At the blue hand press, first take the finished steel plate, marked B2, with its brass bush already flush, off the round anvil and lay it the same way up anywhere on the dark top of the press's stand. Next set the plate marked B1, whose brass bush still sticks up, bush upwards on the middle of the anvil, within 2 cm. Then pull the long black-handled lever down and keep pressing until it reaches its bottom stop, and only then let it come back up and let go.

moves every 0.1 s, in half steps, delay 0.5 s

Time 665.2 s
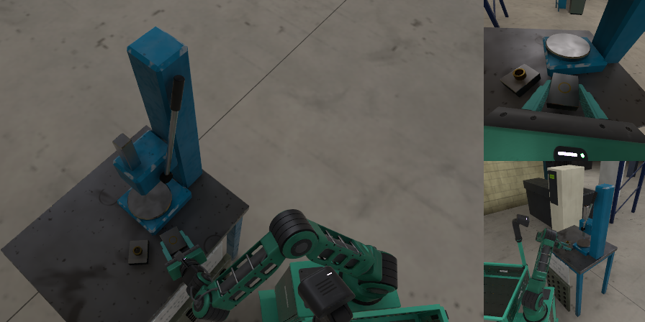C562 R450838342458558570586500551068e545740314

hold
hold
hold
hold
hold
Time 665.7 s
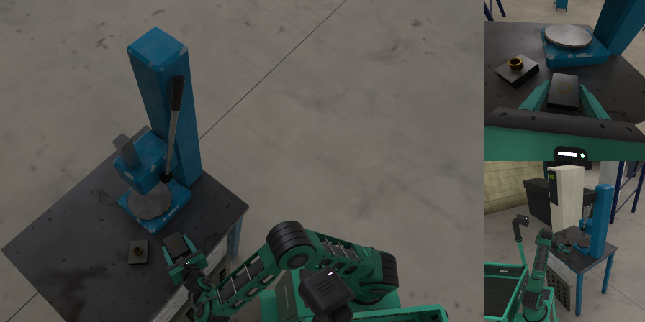C562 R451844341458557571586500550091e543742307

R502486494e510488500
R505466491e522474489
R508440481e533462491
R507424479498502499504
R495420475498508499500
R474430476498514499500e501500464
R446470481498522499500e464542437
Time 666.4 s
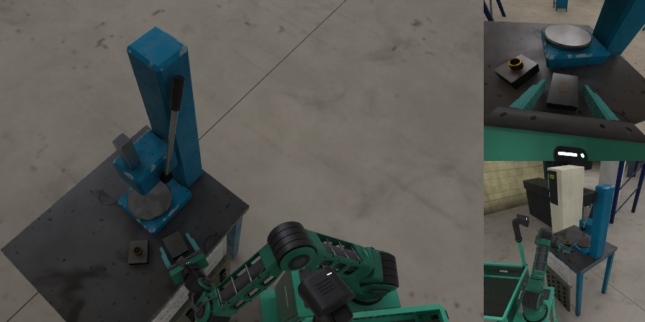C562 R451843341458557571586500550096e543741306

R426502486498528499500e431586423
R425518490498528499500e425606428
R437514492497524500500e435608441
R444512495497520500500e440614450
R450512495500518500500e442630457
